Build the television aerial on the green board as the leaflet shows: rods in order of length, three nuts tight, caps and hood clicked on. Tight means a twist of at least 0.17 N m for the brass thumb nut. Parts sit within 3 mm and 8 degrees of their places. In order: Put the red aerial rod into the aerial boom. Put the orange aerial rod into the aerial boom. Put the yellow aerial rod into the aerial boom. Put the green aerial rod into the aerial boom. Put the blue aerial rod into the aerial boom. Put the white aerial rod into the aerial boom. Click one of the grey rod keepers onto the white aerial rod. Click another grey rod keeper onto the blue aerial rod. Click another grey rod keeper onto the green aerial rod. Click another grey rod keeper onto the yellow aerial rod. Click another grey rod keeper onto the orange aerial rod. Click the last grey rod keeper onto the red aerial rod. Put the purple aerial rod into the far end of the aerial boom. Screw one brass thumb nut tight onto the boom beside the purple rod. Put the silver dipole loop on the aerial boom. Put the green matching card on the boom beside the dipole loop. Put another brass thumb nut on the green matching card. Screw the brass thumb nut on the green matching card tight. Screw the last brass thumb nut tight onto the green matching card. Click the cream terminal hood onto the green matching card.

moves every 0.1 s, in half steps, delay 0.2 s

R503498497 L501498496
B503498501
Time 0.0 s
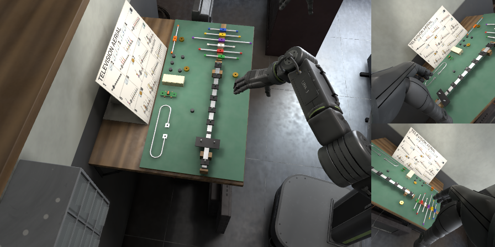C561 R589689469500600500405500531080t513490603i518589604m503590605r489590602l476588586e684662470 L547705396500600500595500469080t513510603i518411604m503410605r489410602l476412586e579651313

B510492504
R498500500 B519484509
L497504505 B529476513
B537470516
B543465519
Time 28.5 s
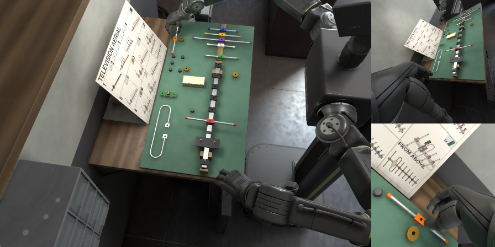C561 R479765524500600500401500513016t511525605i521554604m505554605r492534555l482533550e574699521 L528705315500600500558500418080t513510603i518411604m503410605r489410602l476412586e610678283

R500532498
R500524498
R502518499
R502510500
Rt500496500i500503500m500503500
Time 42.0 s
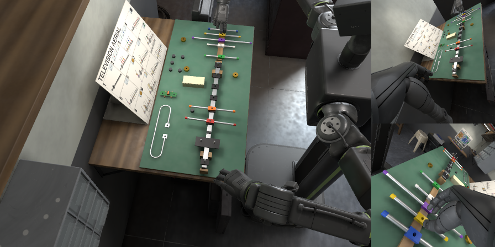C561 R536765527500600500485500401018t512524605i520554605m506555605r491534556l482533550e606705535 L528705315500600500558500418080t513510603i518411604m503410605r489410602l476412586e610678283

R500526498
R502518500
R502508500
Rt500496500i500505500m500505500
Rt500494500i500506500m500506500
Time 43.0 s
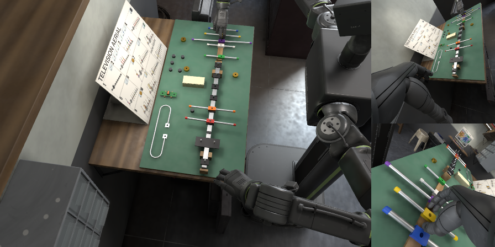C561 R536772527500600500485500401030t512518605i520560605m506561605r491534556l482533550e605707535 L528705315500600500558500418080t513510603i518411604m503410605r489410602l476412586e610678283

R502486499
R502480499t500505500i500497500m500496500
R502484500i500496501m500495500
hold
Rt501509498i500497499m500496499r500500499l501500499
R500502498t500501500i500499500m500499500r500499500l501500500
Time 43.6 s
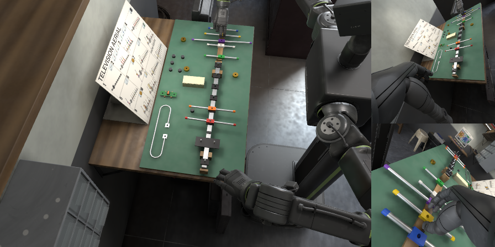C561 R536769527500600500485500401024t512521605i520558605m506558605r491534556l482533550e605706535 L528705315500600500558500418080t513510603i518411604m503410605r489410602l476412586e610678283

R500508498t500499500
R502512499
R502514500
R502510500
R502506500
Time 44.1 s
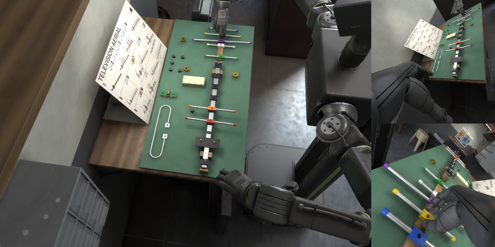C561 R535771527500600500485500401020t512524604i520556606m506556605r491533556l482533550e605707535 L528705315500600500558500418080t513510603i518411604m503410605r489410602l476412586e610678283

hold
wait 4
R500498498
hold
hold
R502500499
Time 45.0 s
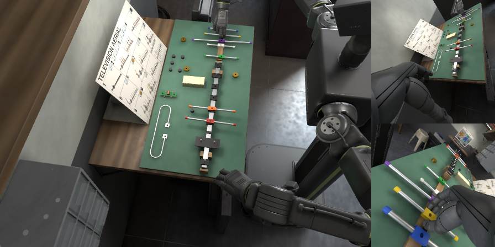C561 R535772527500600500485500401020t512523604i520556606m506556605r491533556l482533550e604707535 L528705315500600500558500418080t513510603i518411604m503410605r489410602l476412586e610678283

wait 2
Rt500501500i500496499m500498500
Rt500505500i500493499m500495500
Rm500495500
Rt500504500
Rt501512496i499495498m499494497r500501499l500500499
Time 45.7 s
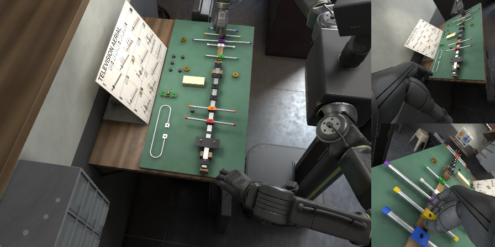C561 R535772527500600500485500401014t512525605i520552605m505552606r491533556l482533550e605707535 L528705315500600500558500418080t513510603i518411604m503410605r489410602l476412586e610678283

Rt503526489i498489496m499488494r500500498l500500498
R502496499t504531485i497486494m499486492r500500497
R501474494t504528486l501500498
R499444487i498485494r500500498l501500498e509480504
R496430458r500500498
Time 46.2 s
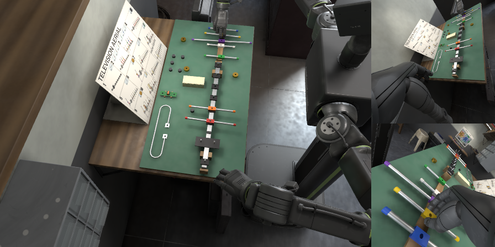C561 R535772527500600500485500401010t513528604i519551605m505551605r491533553l482533548e605707535 L528705315500600500558500418080t513510603i518411604m503410605r489410602l476412586e610678283

R490432422t503526487r500500498l500500498
R484450393t503525488i497487494m499488493r500500498l500500498
R482468378t502524489i497488495m499488494r500500498
R481484372t502524490m500489495r500500498l500500498
R482492370t503526487i497486494m500488494r500501498e463492491 Le500500500
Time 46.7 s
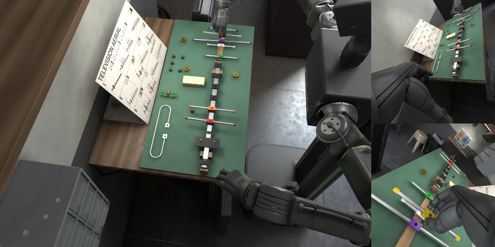C561 R533759512500600501485501401010t513528604i520551605m505551604r492533551l482533545e606703535 L528705315500600500558500418080t513510603i518411604m503410605r489410602l476412586e610678283

R482496368t503527487l500501499e453490489
R480498368t503526488r500501499l500501499e444490485
R480500368t503527487m499487493r500501499e439494481
R480500368i498485494m500486493l500501499e432492476
R482500368e427492470
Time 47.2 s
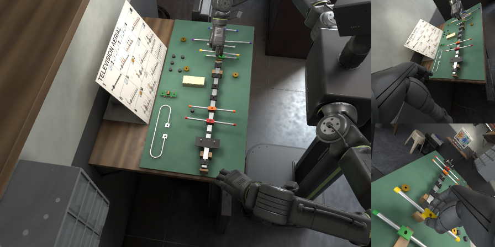C561 R528757482500600501485501401010t512528603i519551605m505551605r492534548l482534544e598702533 L528705315500600500558500418080t513510603i518411604m503410605r489410602l476412586e610678283

R482500368t503528486r500501499e421494463
R481500372e420490456
R482500376e419490450
R485502390t504527488i499486495m497487494r499501500e428494450
R488500405e436494450
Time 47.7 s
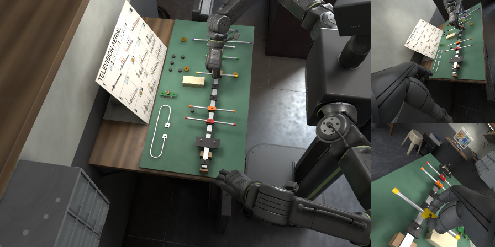C561 R523758453500600501485501401010t512528603i518550605m508551605r492535547l482535543e580700525 L528705315500600500558500418080t513510603i518411604m503410605r489410602l476412586e610678283

R490504422t504525489i499487495m497488494e447494454
R492504438t503523490i498488495
R495504462498502501500t503521492i498489496m499489495
Rt503520492i498490496m500490495
hold
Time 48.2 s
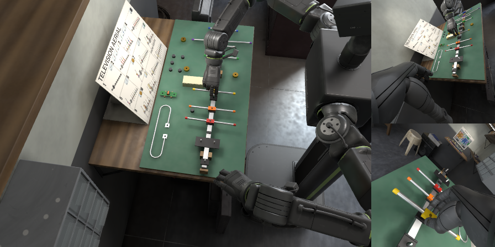C561 R520758434500600501485501401010t512528604i520551605m504551605r491536547l482535543e566698514 L528705314500600500558500418080t513510603i518411604m503410605r489410602l476412586e610678283

hold
Rt503523490i498488495m500489495
Rt503525488i498487494m500488494
Rt503526488i498486494m500487494
Rt504527487m499487493
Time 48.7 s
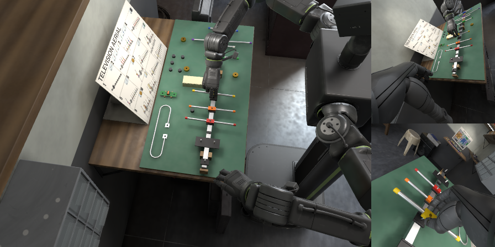C561 R520758432500600500484500401010t512528604i519551605m505551605r491536547l482535543e565698513 L528705314500600500558500418080t513510603i518411604m503410605r489410602l476412586e610678283

R503500503t504528487i499485494m499486493
hold
hold
R501498502t504527488i497488495
Rt504525489i496489496m498488494
